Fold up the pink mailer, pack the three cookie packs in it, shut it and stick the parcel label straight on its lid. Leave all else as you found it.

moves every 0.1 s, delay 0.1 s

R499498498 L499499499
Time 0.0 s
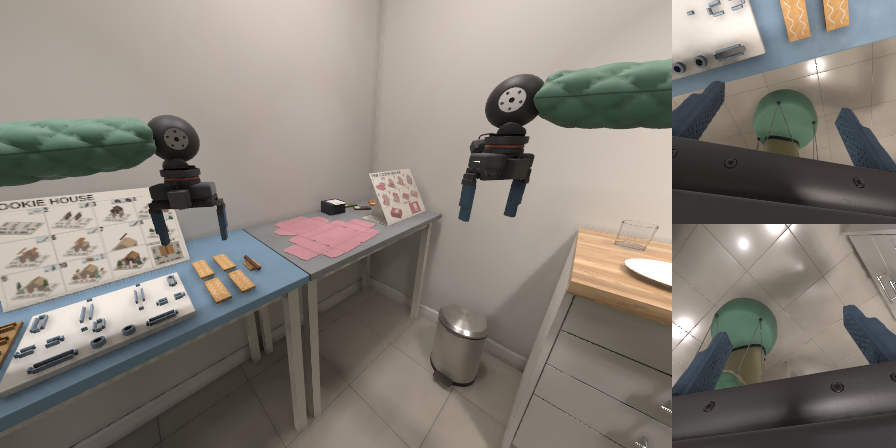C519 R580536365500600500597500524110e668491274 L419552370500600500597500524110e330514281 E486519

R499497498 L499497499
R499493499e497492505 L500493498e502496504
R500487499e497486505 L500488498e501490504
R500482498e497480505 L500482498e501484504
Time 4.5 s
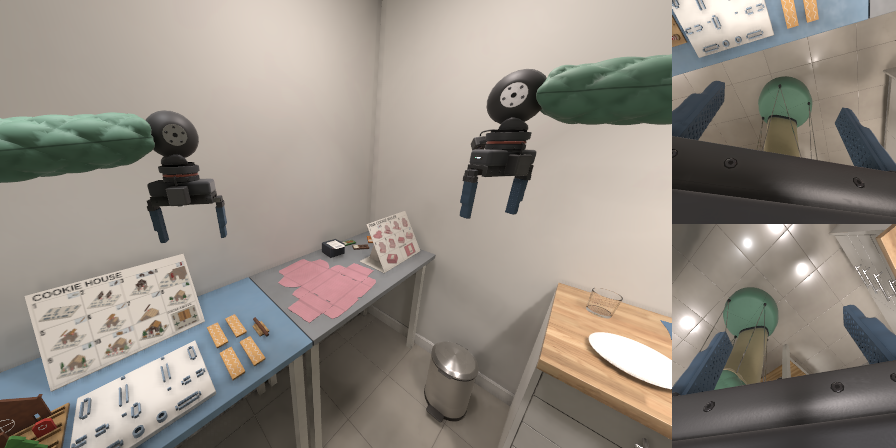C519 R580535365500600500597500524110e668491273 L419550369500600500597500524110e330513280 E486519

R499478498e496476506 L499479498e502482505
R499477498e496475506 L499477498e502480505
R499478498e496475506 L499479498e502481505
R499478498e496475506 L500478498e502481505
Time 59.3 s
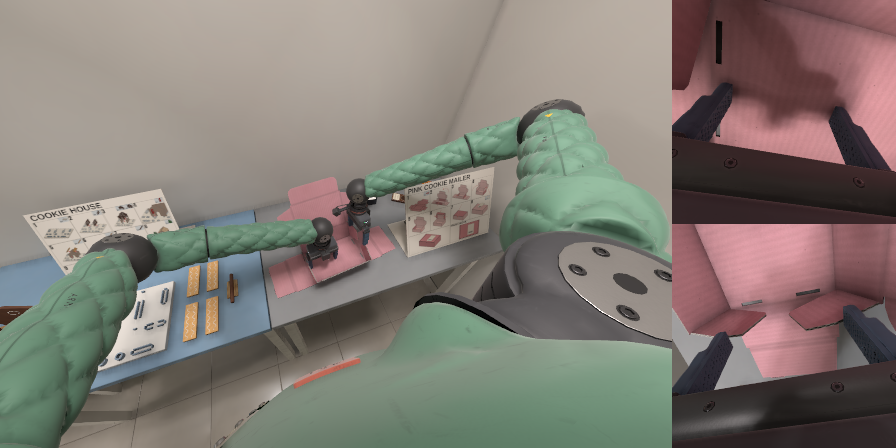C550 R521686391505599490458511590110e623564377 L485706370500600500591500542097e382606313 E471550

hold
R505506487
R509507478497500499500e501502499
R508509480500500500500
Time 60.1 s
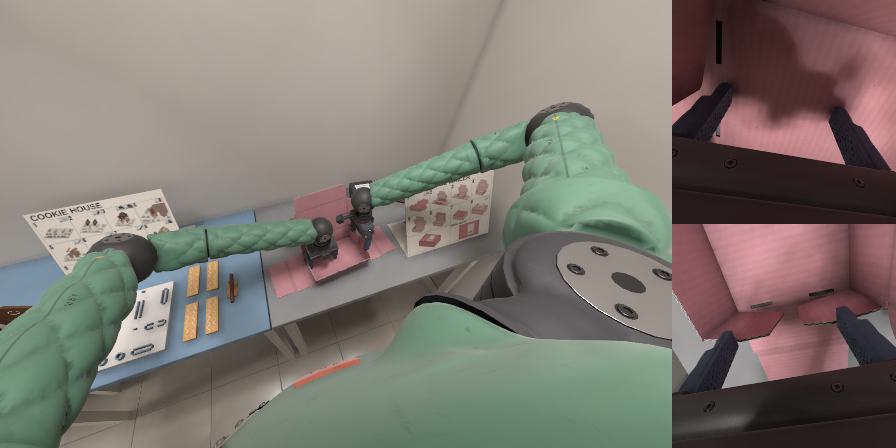C550 R523689387500600499458501591079e627565374 L485706370500600500591500542097e382606313 E471550

R498507500501500501485
R500509499500500500500
R499509499500500500494
R499511499
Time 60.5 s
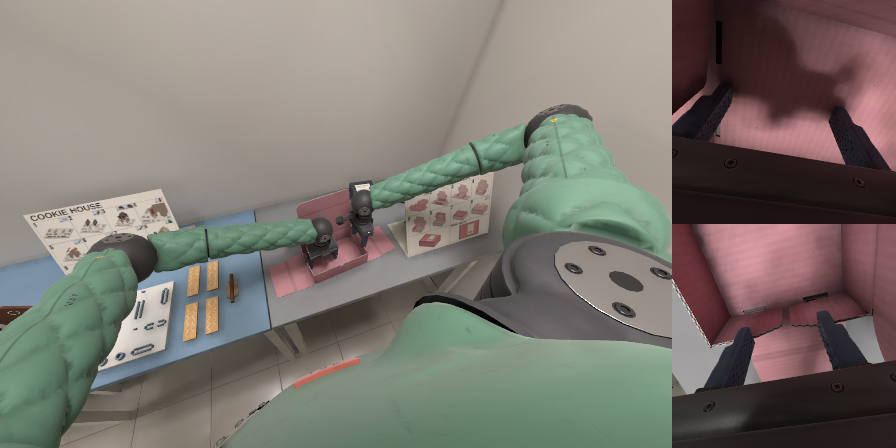C550 R522690387500600500457499590057e626566374 L485706370500600500591500542097e383606313 E471550

R499511499 L499512498
R499511499 L500498498
L500480497e496490503
L500458498e492478506
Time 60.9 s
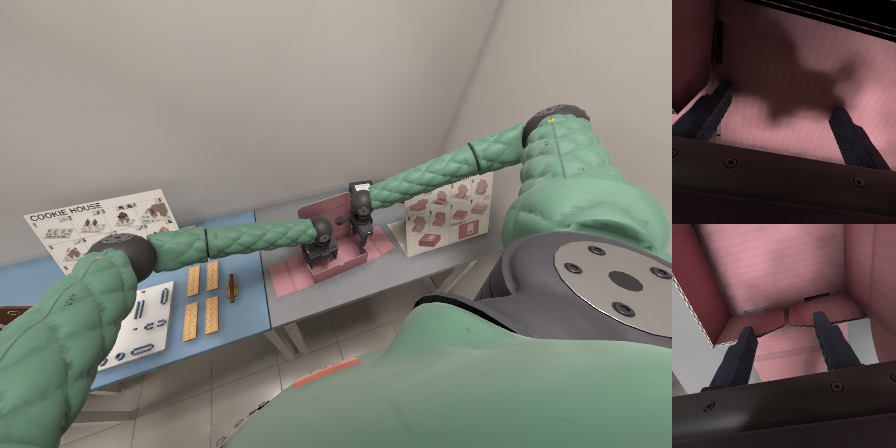C550 R522690387500600500457501590056e626566374 L485703370500600500591500542097e381604313 E471550

R499511499501501501512 L497447498500500500488e489473506
R499509499 L485453491e479476498
R499507499 L472465485501500499471e468480488
R499507499 L459481480e461487478
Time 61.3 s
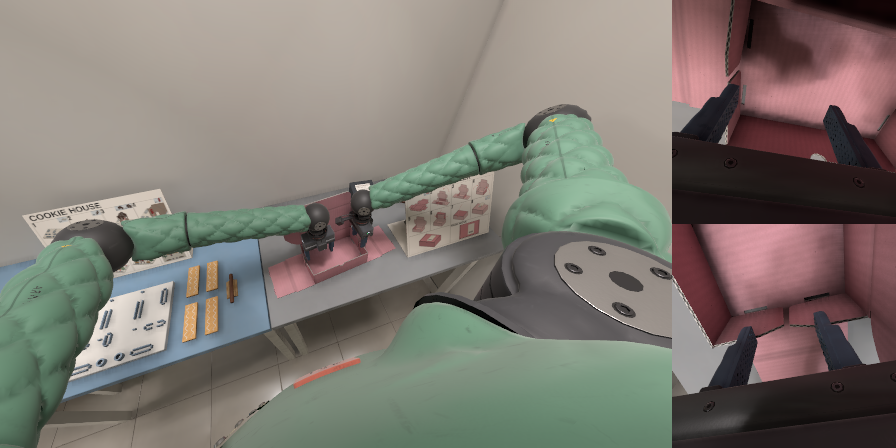C550 R522689387500600500458500591066e626565373 L479684366501600501591499542067e371593311 E471550

L452493477500500498485e459493472
L450502476500500498500e459496468
R500510499499500500500 L452506477500500498495e463498467
R501510499 L454514478501499498500e466502465
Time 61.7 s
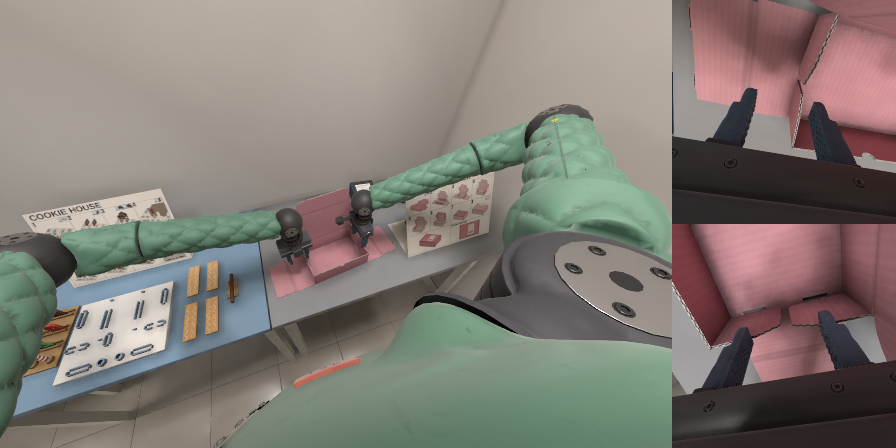C550 R523690387500600501458499591065e627565373 L459684357503600501591496542047e353590297 E471550

L459522480501500498497e472507467
L459529480501500498500e475511466
L462530481501500498500e479511468
L477518488
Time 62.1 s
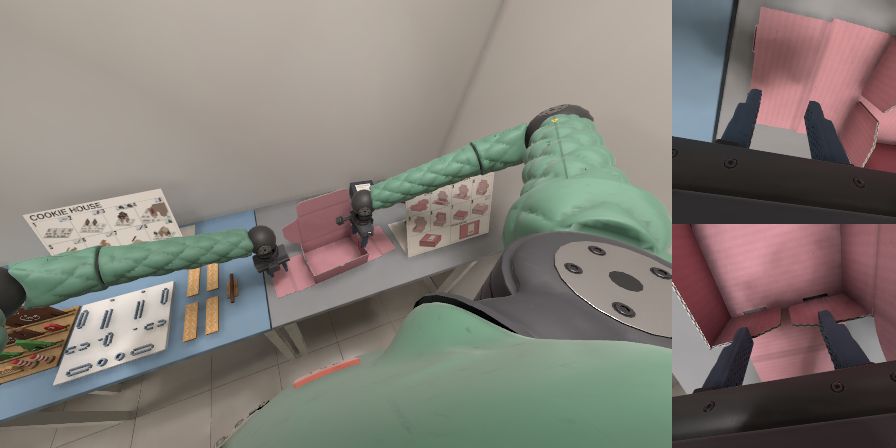C550 R523690387499600501458499591065e628565373 L442695349507600503590493542044e341594282 E471550

L492506496
hold
hold
hold
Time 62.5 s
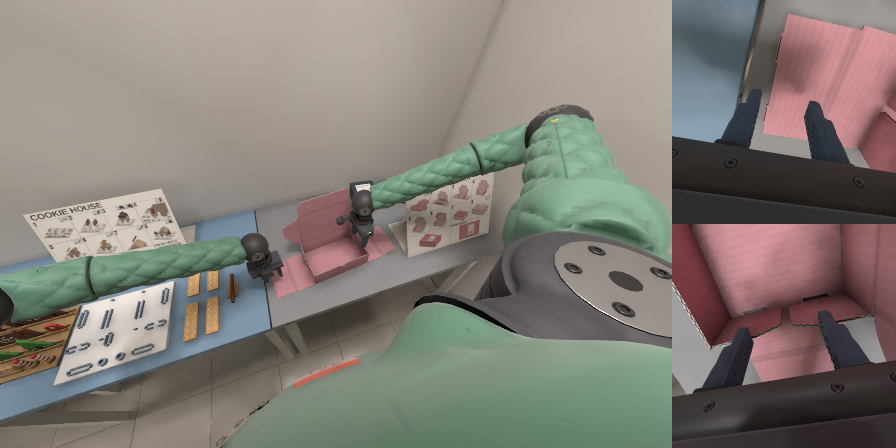C550 R523690387499600501458499591065e628566373 L440697348507600503590492542044e340594281 E471550

hold
L501513500
L502525501
L503523501
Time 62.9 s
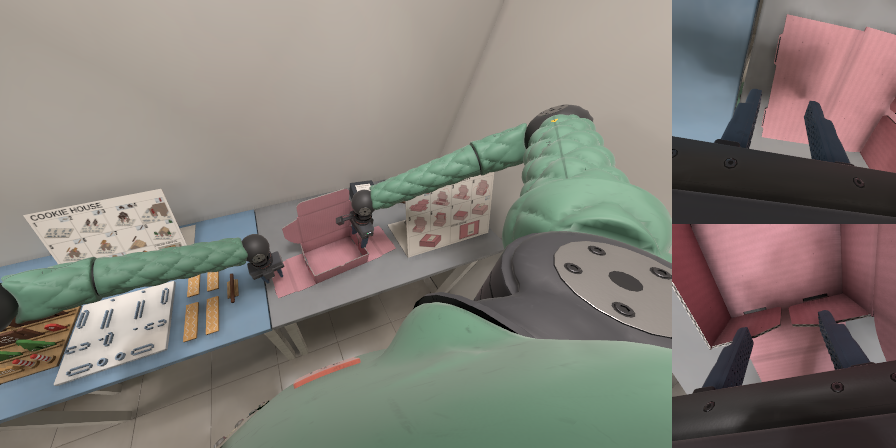C550 R523690387499600501458499591065e628566374 L441703349507600503590493542044e342598281 E471550

L502511501
L502505500
L503501501
L504499501
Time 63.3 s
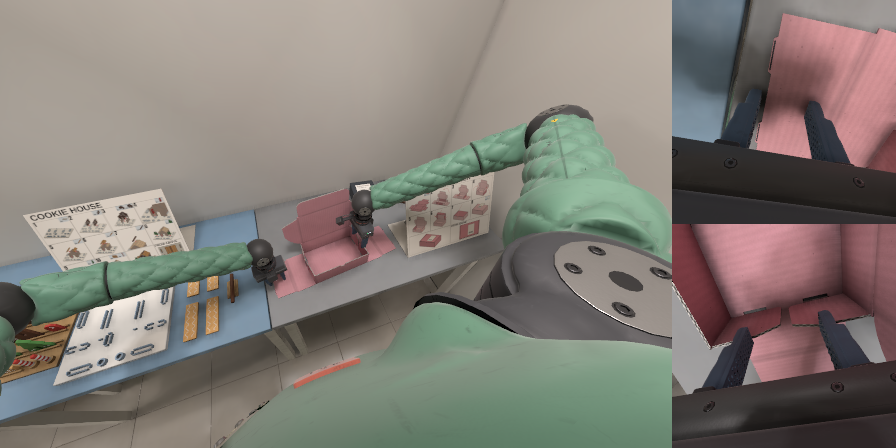C550 R523690387499600501458499591065e628566374 L442706349507600503590493542044e344600282 E471550

L505498501e504499506
L503495501e502497505
L502491501e500496503
L503487501e500495503
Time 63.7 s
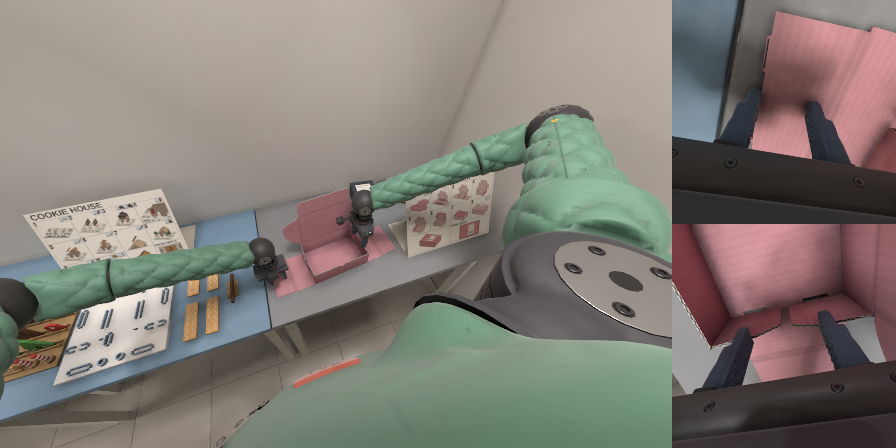C550 R523690387499600501458499591065e628566374 L443705350506600503590493542045e344599283 E471550

L505484501e500494504
L507481503e501494505
L511479504e502493507
L514479506e505493510
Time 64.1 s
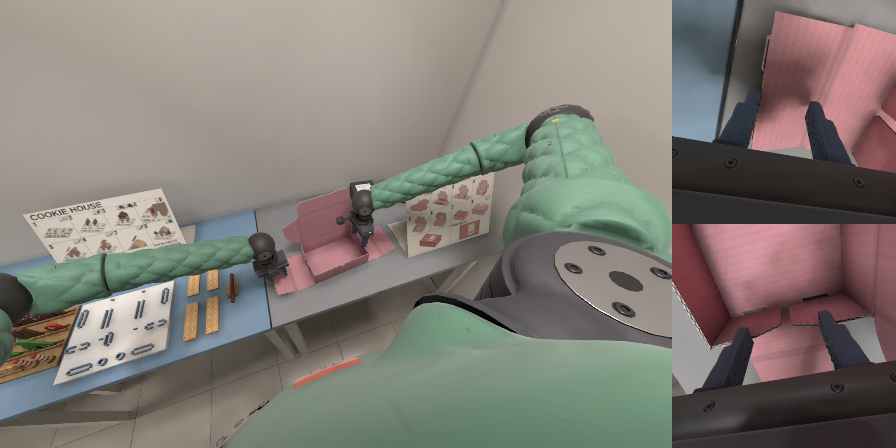C550 R523690387499600501458499591065e628566374 L445697351506600503590493542046e345596285 E471550

L516482507
L519485508
L519489508
L517494507
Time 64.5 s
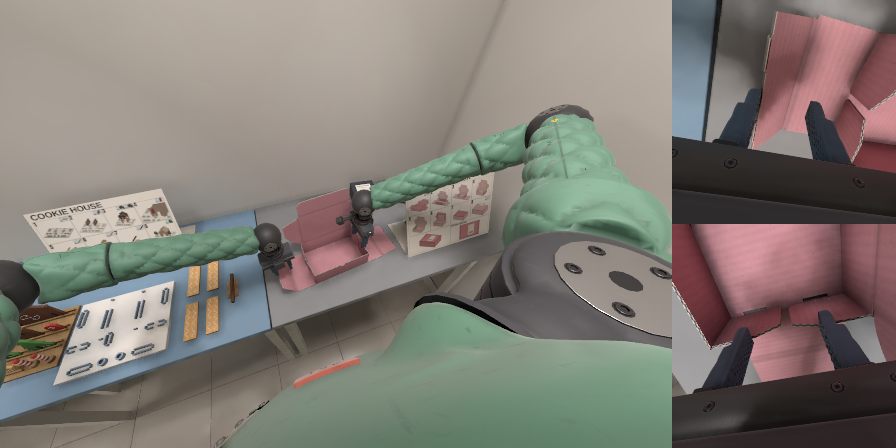C550 R523690387499600501458499591065e628566374 L451691354506600503590494542045e348593290 E471550

L514498505
L508500503
L501501499501501498491
L485498492502501494500e482499480
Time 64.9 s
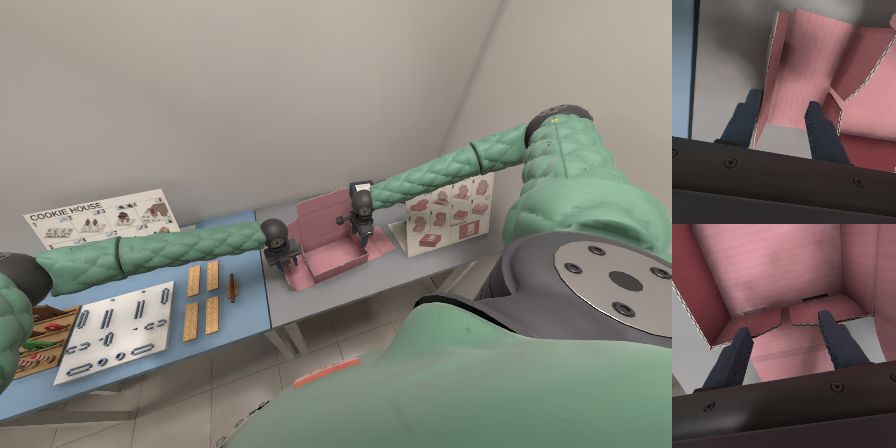C550 R523690387499600501458499591065e628566374 L454689355506600503591493542045e349594292 E471550

L470494486504500491480e467496463
L464499484505499491500e466499457
L467508486504500492490
L470513488503500493500
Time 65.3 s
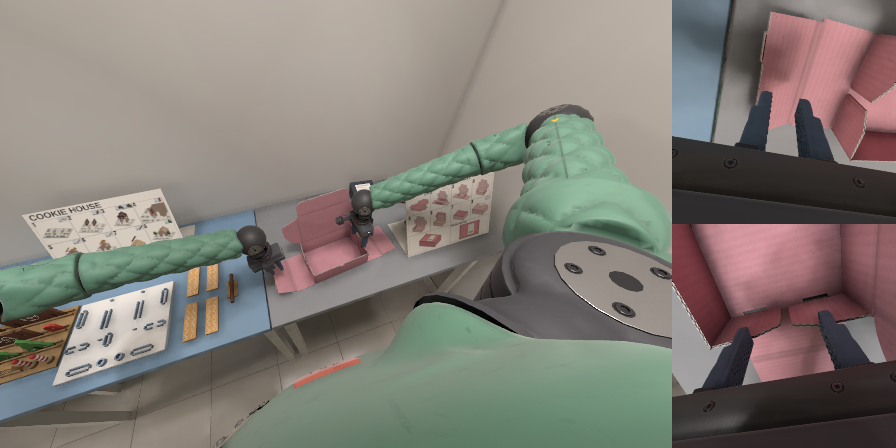C550 R523690387499600501458499591065e628565374 L442690350518598508589480541015e336593275 E471550

L473513490503500494500
L483508493502500496500
hold
hold
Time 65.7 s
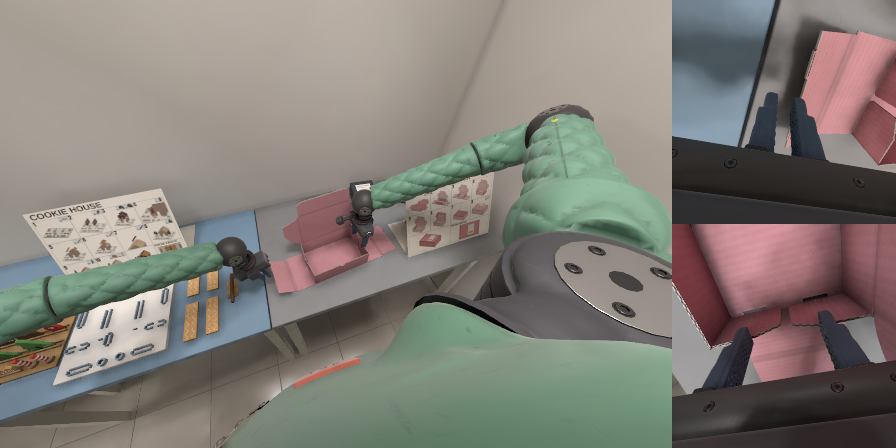C550 R523690387499600501458499591065e628565374 L434694347524597511588474540015e332595266 E471550

hold
hold
L500516500503500494496e500510493
L501529501506500489500
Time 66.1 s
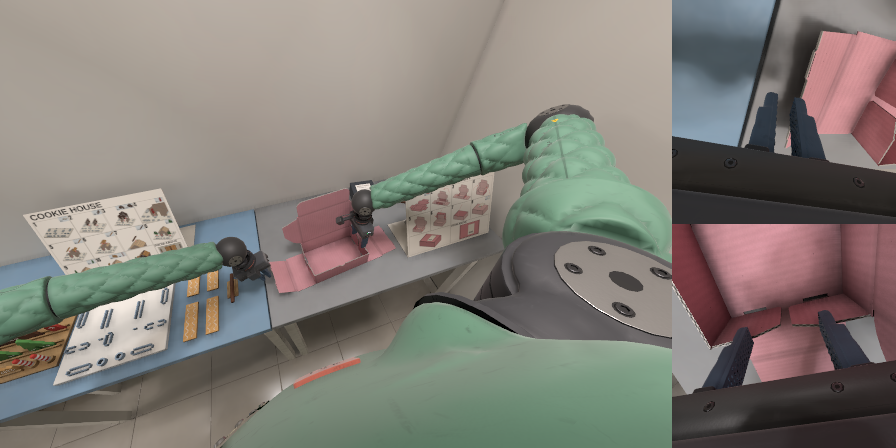C550 R523690387499600501458499591065e628565373 L434696348527596513587471540015e331596265 E471550

L506520502507499491500
L511502505507498497510
L513491506508497500500
L513488506509496500520
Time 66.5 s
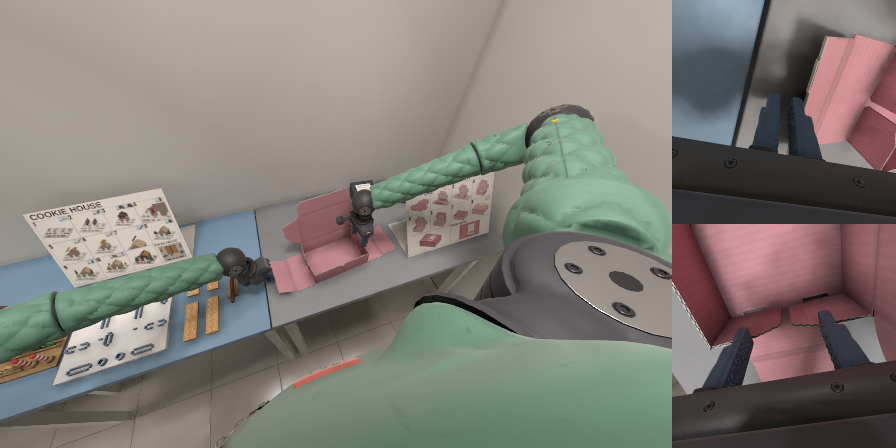C550 R523690387500600501458499591065e628565374 L439700350533592523583460538011e332603261 E471550

L512485506509496501500
L512483505509496502506
L515482507508496503500
L518482509508496504506e509508510
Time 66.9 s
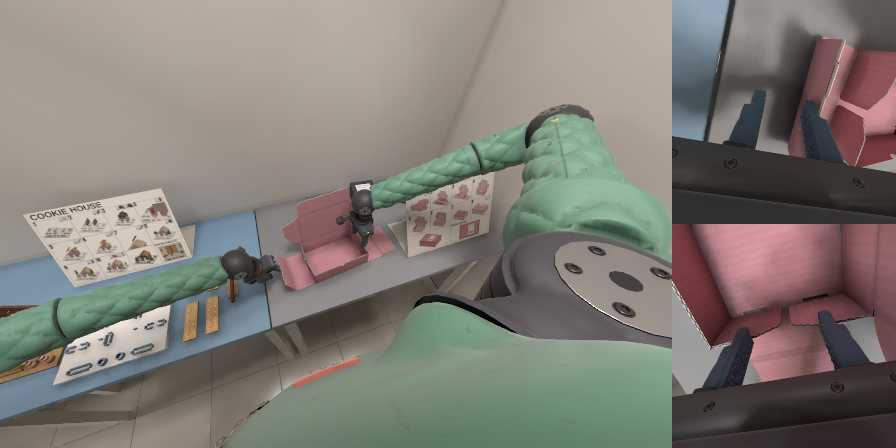C550 R523689387499600501458499591065e628565374 L444693353529589536582458538036e333607259 E471550

L523482511508497504500e513509515
L526484511508497503506e516513516
L528487512508496503500e519516517
L529490513508496503507
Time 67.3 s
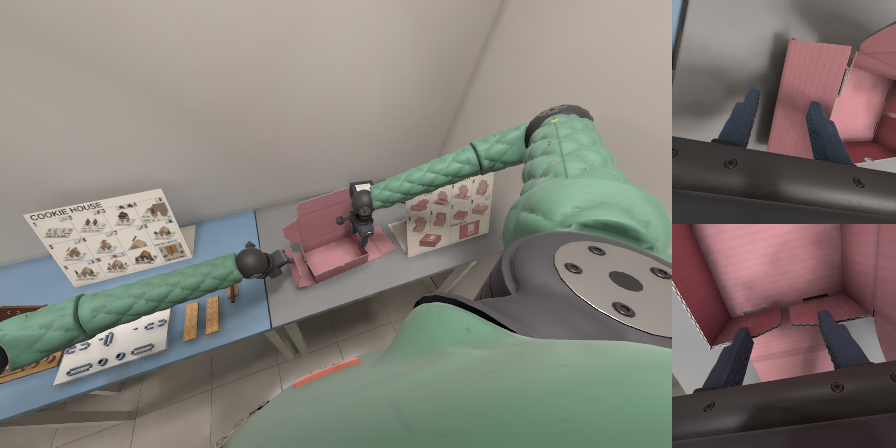C550 R523690387499600501458499591065e628566374 L454687358522585548582458538048e339612265 E471550

L529496513508496503500
L529502512508497502500e525524515
L527504511508497502500e525522514
L524504511508496503500e525520514
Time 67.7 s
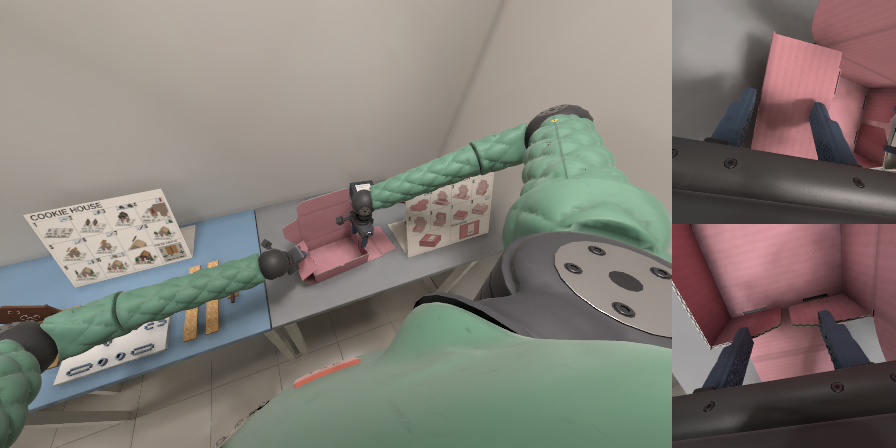C550 R523690387499600501458499591065e628566374 L466686364516579559582456537054e349622271 E471550

L521506509505497506500
L517508508501498508500
L512511505498499511500
L506514502495500515495
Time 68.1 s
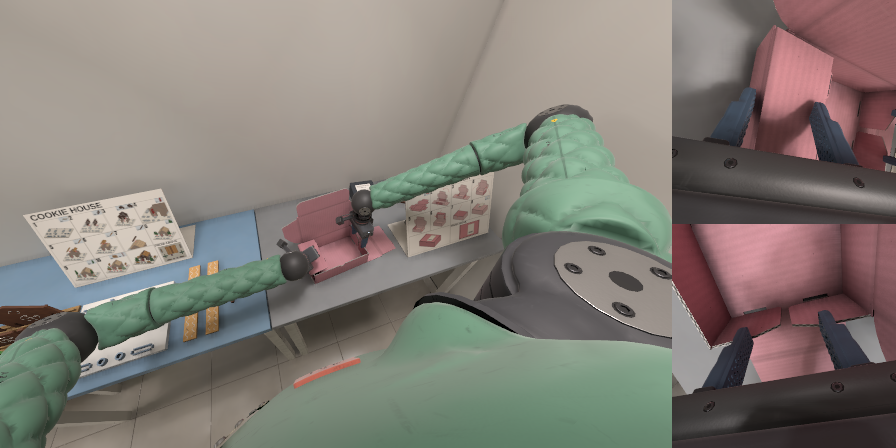C550 R523690387499600501458499591065e627566374 L473690368505578562585464539055e359627279 E471550

L503514500493500516500e523494530
L500514499492500516489e523493530
L498514498492500515500e521495524
L498514498494500513490e520498519
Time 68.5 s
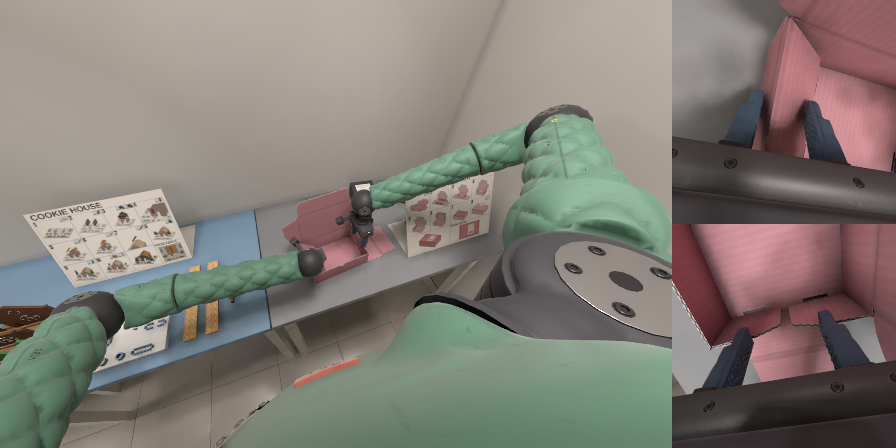C550 R523690387499600501458499591065e627565374 L473696367485583553590490541040e368625290 E471550

L496512498496500509487
L496510497497500505490
L494508496498500502484
L493507496499500500490
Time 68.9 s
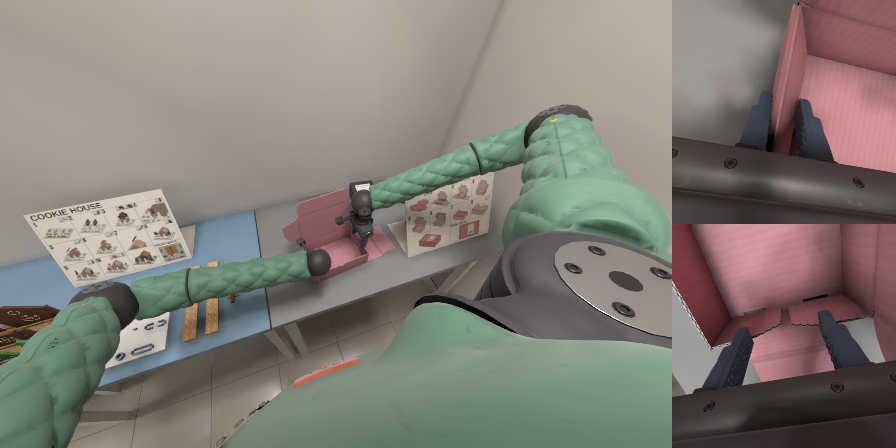C550 R522690387499600501458499591065e627566374 L471700366477584550591501542019e371625292 E471550

L494506497500500499491
L495505497500500499492
L496502498499500500485
L496501498
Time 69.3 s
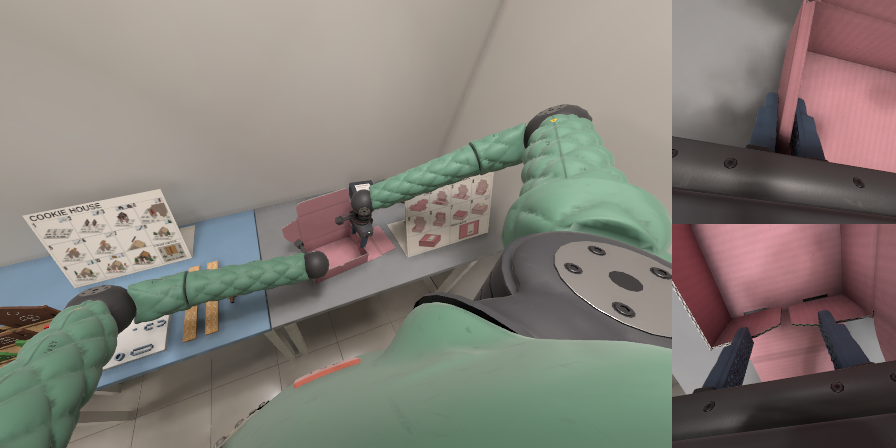C550 R522690387499600501458499591065e627566374 L470701366477584550591500542010e370625291 E471550

hold
hold
L498500498500500500500
hold
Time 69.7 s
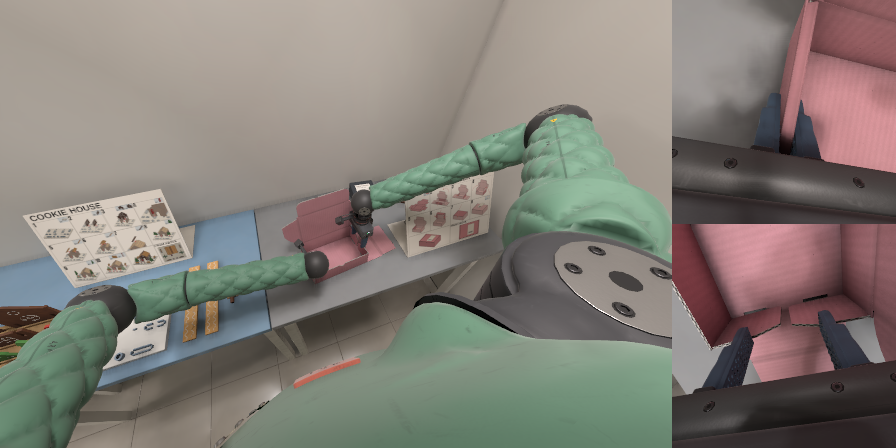C550 R522690387499600501458499591065e627566374 L470701366477584549591500542009e370625291 E471550

hold
L498502499500500500505
L499504499
L499508499
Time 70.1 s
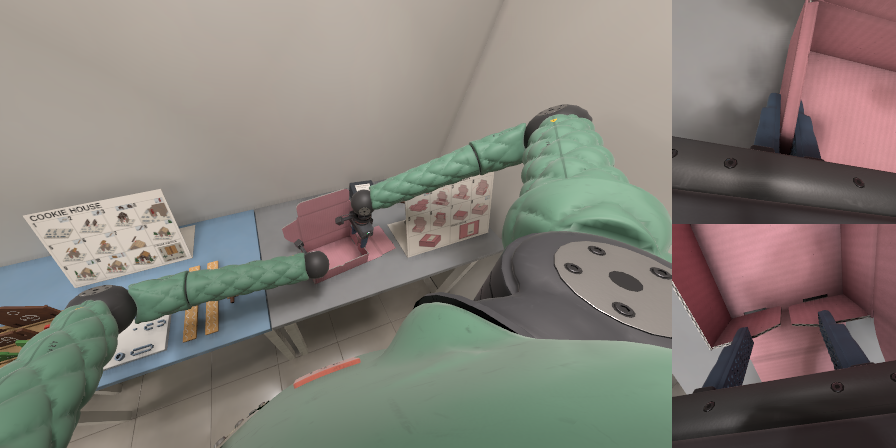C550 R522690387499600501458499591065e627566374 L470701366477584550591500542009e370626291 E471550

L499511499e503503501
L499513499e503503501
L499514499
L499515499
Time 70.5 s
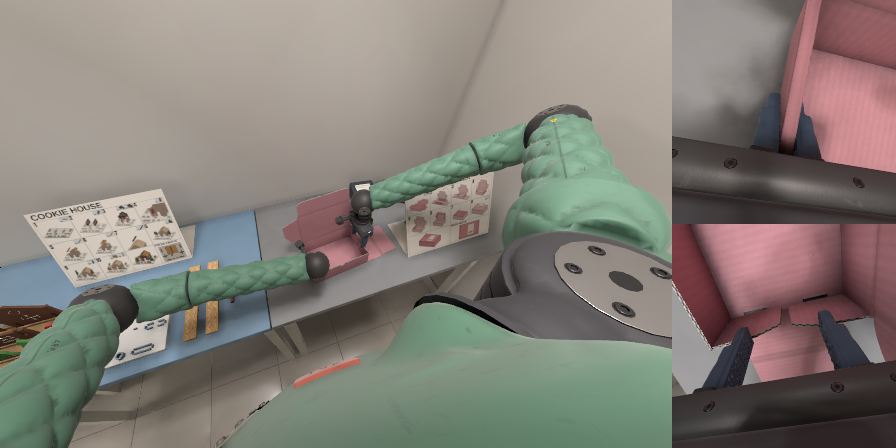C550 R522690388499600501458499591065e627566374 L470703366477584549591501542010e371626292 E471550

L499516500
L498516500502501500505
L498515501
L498515501
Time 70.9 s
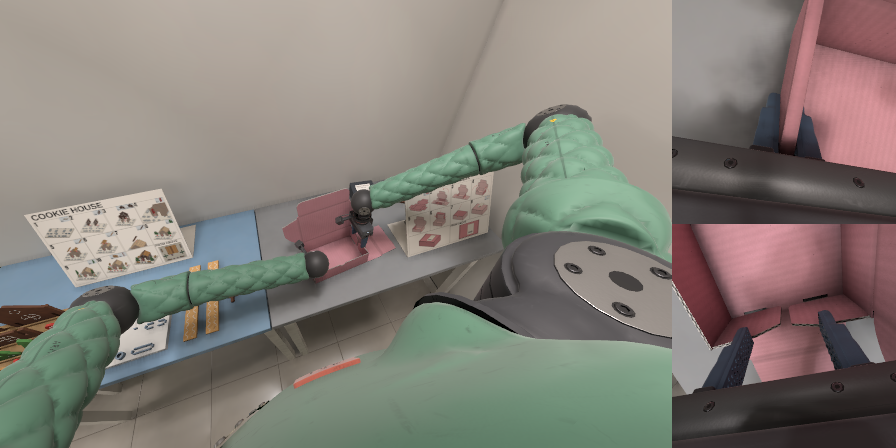C550 R522690388500600501458499591065e627566375 L470704366478586547591500542010e371626292 E471550

hold
hold
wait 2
R500500498 L498511501
R499492499499502500494 L499507500
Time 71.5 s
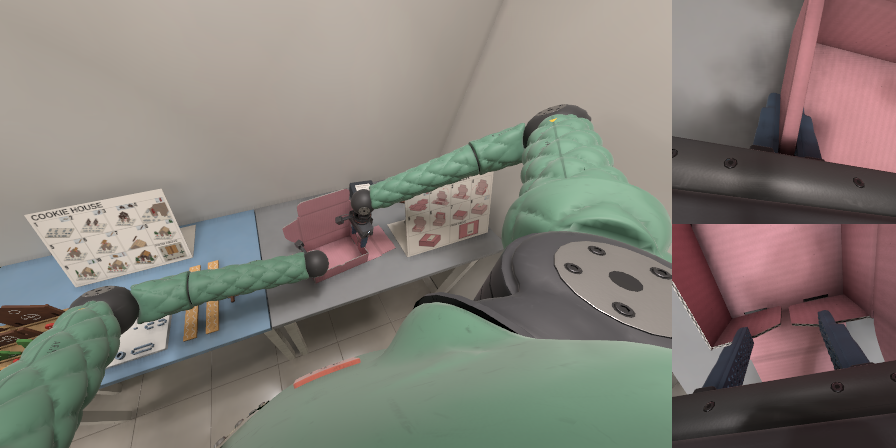C550 R522689388500600500458500591067e627566375 L470704366478586546591500542010e371626292 E471550

R501484501500509500500 L499503499
R504479502500516500488e509492495 L498500498
R504484499500522501500e505494497 L493499495e497498498
R501492497499525501500 L485500491e491496495
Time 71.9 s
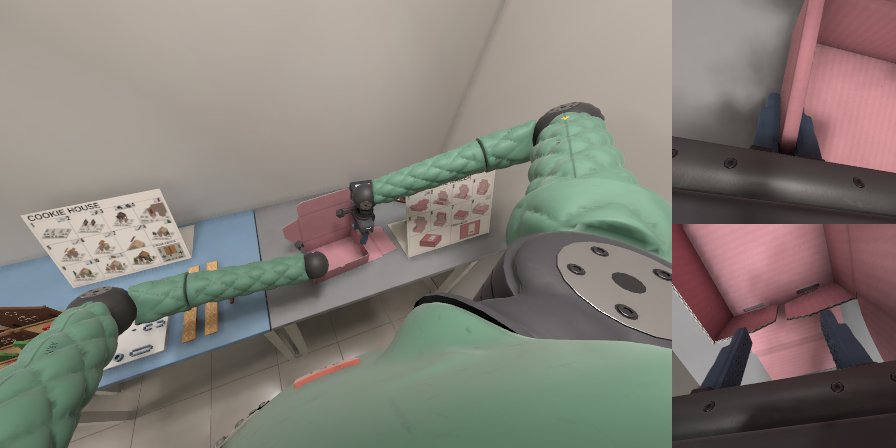C551 R523683387499600500478500598068e631563370 L470703363478585548591500542010e369626288 E471550

R499496497499527500500 L475501488e483495488
R498498498499528500493 L468502486e478494483
R497500498499527501500 L465502485e476493481
R498502498499527501500 L465502484e476493481
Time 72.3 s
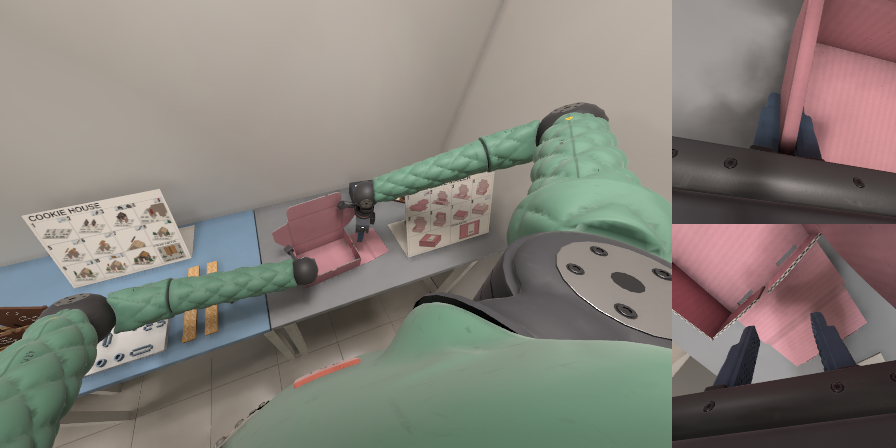C550 R523683387498600499519502598051e631564370 L458703358478585548591500542010e360623282 E471550

R499503498499527501500 L467502484e477493481
R498505498499527501496 L467502484e479493480
R498509498499526500500 L467502484e478492479
R497512497499526501500 L467502485e479492479
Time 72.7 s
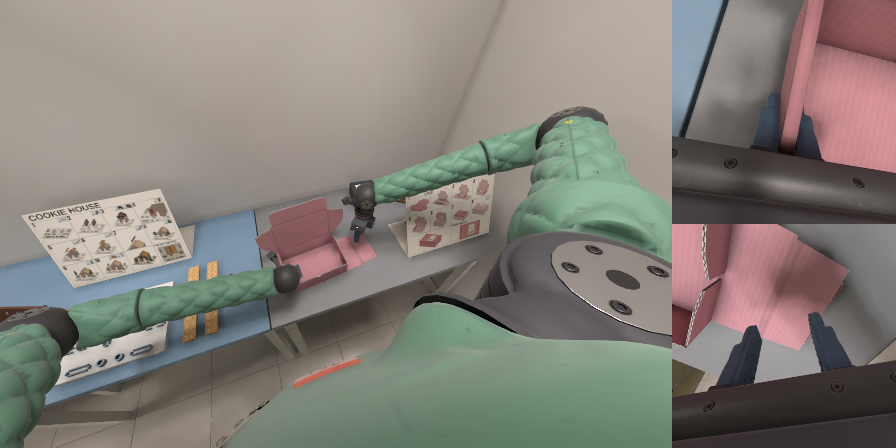C550 R522685387496600498556504583047e631566370 L445703352478585548591500542010e349619273 E471550

R496516497498526501500 L472502488e484494482
R495520497498527501496 L479503491e489496487
R495522497498527501500 L488506495
R496520496498525501500 L494510499
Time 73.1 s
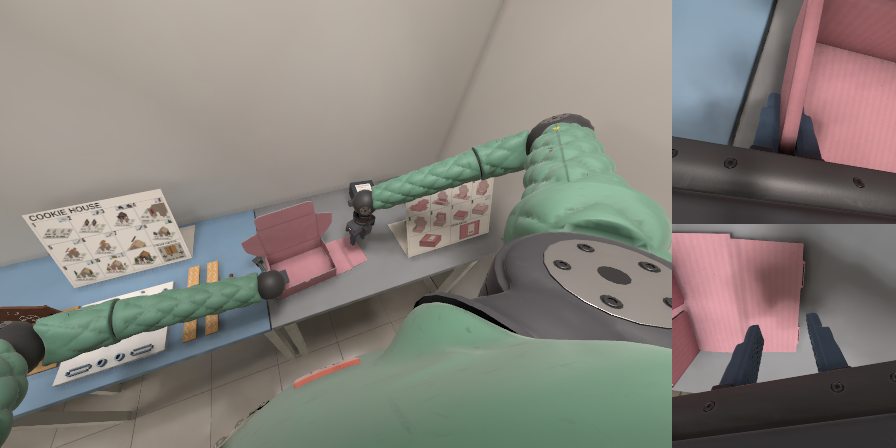C550 R521694386494600497584507554043e629571371 L437703349479585548591499542010e343616267 E471550

R498512498499515501500 L496513501
R499504499500506501500 L496515501
R499499499
L495515501
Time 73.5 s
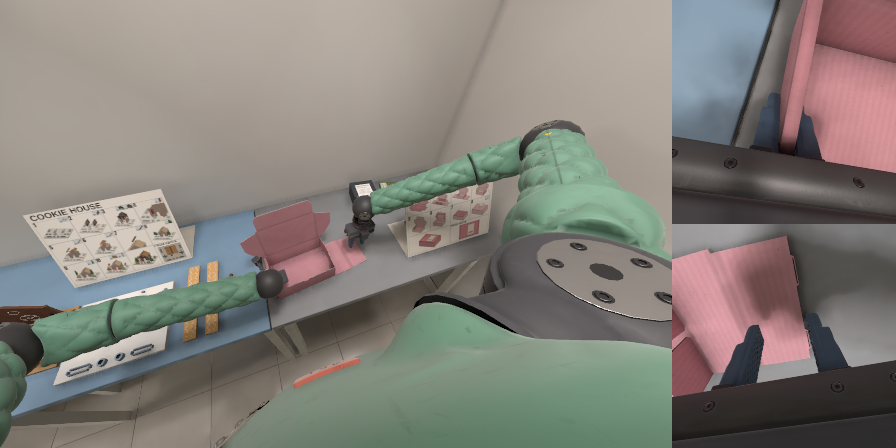C550 R520697386492600497591508542043e628573372 L437704350479586547591499542010e343617268 E471550

hold
hold
R499501500
R499512502500499500500
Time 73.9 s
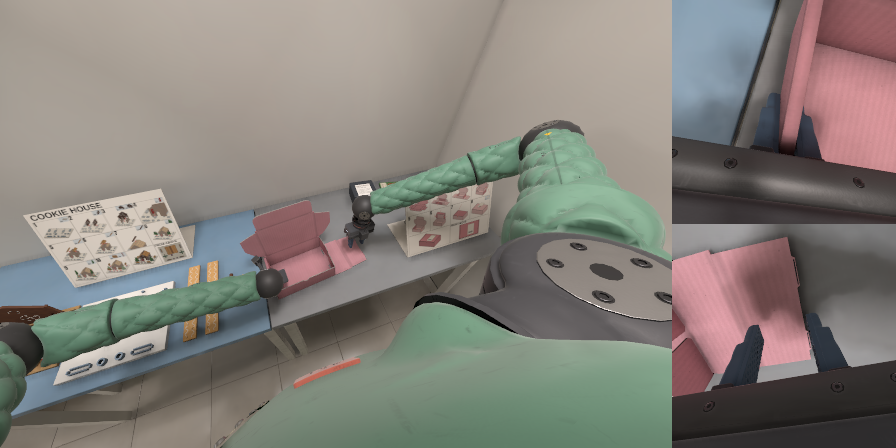C550 R520698387492600497590508542043e627574372 L437704350479586547591499542010e343617268 E471550

R498523503500498500500
R497521502
R497512499
R496504498
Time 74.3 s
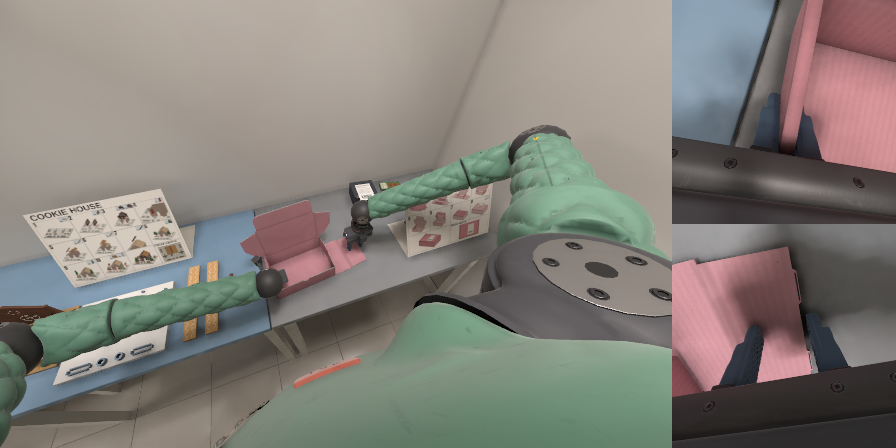C550 R519706388492600497590508543043e624578374 L437704350479586547591499542010e343616268 E471550

R496500497
R495500496
R494499496e492500505
R495496496
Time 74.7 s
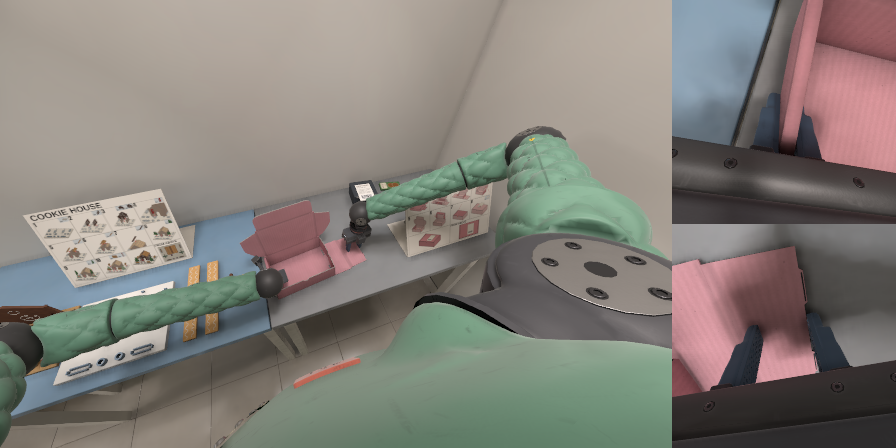C550 R518706388493600497590507543046e622578375 L437704350479586546591499542010e343616268 E471550

R495492496
R495486496
R494482495
R490480494
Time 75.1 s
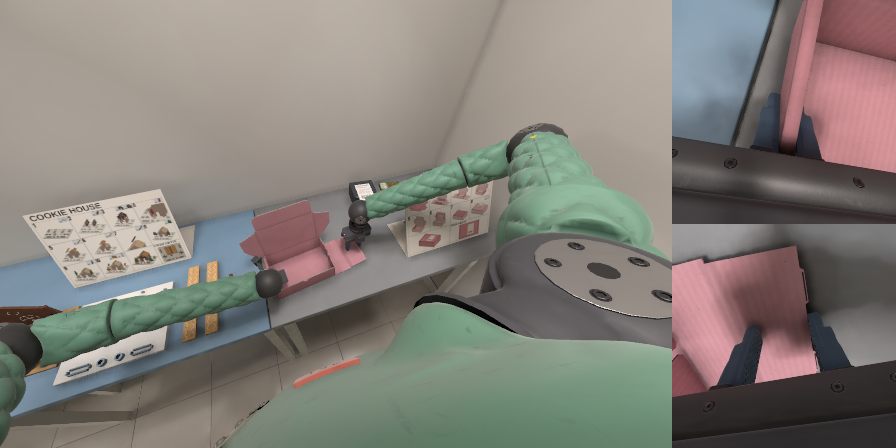C550 R517702387494600497590507543046e623576374 L436704349479586546591500542010e342616268 E471550

R487479492
R484480491499499501507
R481482490
R479485489
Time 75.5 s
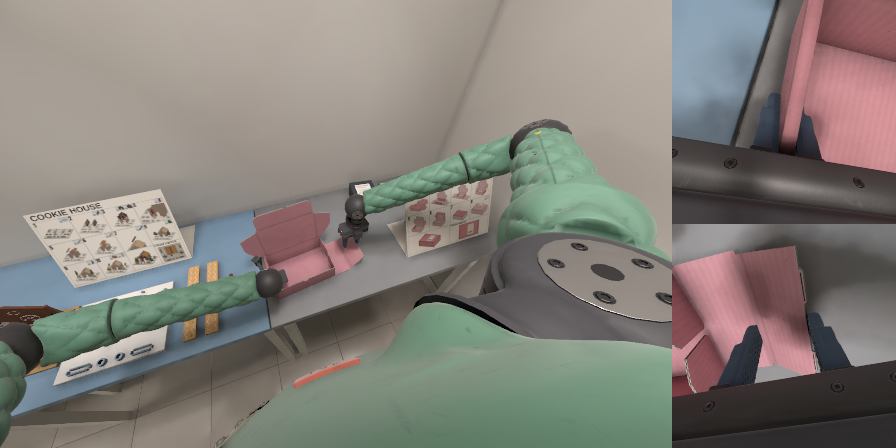C550 R512693385495600497590506543046e622574375 L436704350479586546591500542010e342616268 E471550

R479490488
R482495490e489501507
R485498491
R491501494
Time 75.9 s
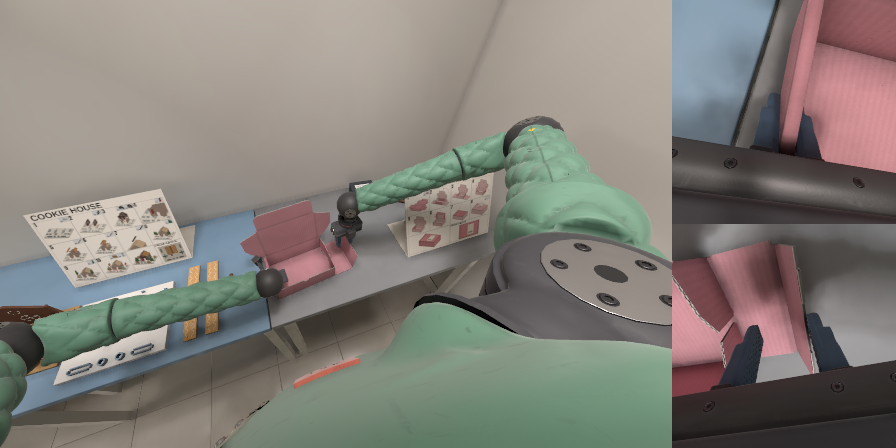C550 R506689382494600497590507544044e619573378 L437704350479586546591500542010e343616269 E471550

R499502498499500502490
R515498505498500505500
R529495512496500508500
R534499516496500509491
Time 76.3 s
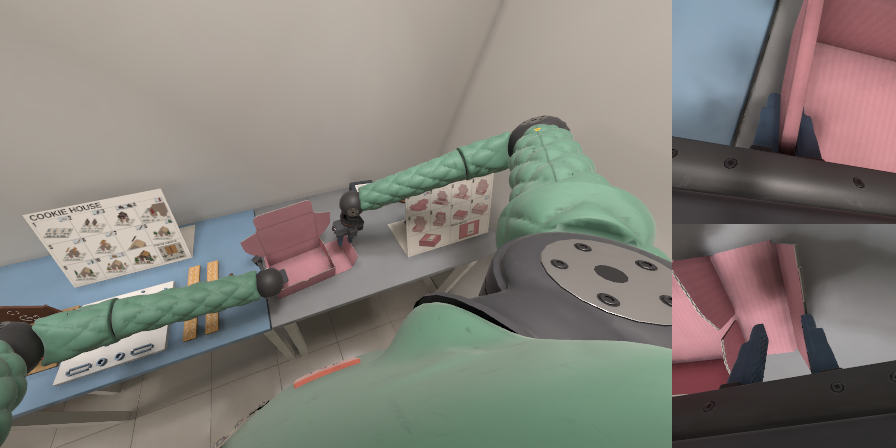C550 R512688384488599494589514543034e627571373 L437704350479586546591499542010e343616268 E471550

R529507516497500508480
R526513515497500506500e515496489
R523513514497500505500
R513507509498500504500
